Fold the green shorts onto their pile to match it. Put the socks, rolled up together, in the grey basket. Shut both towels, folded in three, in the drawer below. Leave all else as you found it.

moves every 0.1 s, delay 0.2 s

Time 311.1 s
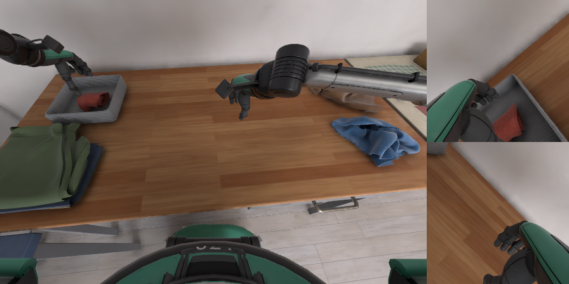C557 R517582335498600508470492595050t515515625i521579625m504579625r487580622l472582610e607534280 L393583365500600507500507400082t515502624i521406626m504404625r488405622l472407608e376531255 E500549

L544499496502515499500i500502500m500505500r500504500l500502501
L546499496502516499500i500503500m500504500l500502501
L546499495502516499500t500496500i500505500m500504500r500504500l500503501
L545499495502516499500t500496500i500503500m500504500r500504500l501504501
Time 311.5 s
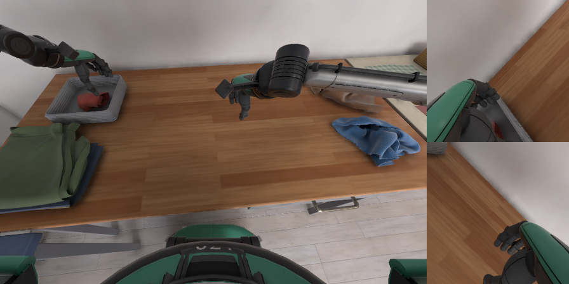C557 R517582335498600508470492595050t515515625i521579625m504579625r487580622l472582610e607534281 L409583364503600509481509402073t515497625i521409626m504410625r488409622l472408608e376530255 E500549

L545499496502516499500t500496500i500503500m500504500r500504500l500504501
L546499496502516499500t500496500i500504500m500504500r500504500l500503500
L545499496502515499500t500496500m500504500r500505500l500503500e506499512
L545499495502515499500t500496500i500504500m500504500r500505500l500503500
